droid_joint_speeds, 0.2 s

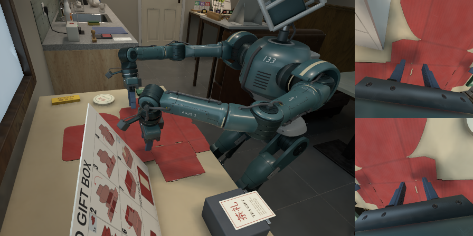R joints 82 25 -72 58 91 -88 31, 605 -145 853, 0 31 -95, 0 -95 -31, 44. L joints 86 22 -81 56 97 -84 34, 605 115 853, 0 -29 -96, 1 -96 29, 44. Torso joints 279. Base. Camera 744 681 1334, -33 -77 -54, -93 35 8

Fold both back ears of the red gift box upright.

[0.02, 0.26, -0.18, 0.01, 0.04, 0.02, -0.22, 0.60, -0.04, 0.26, -0.05, 0.06, -0.06, -0.04, -0.24, 0.60, 0.000, 0.000, 0.000, 0.00]
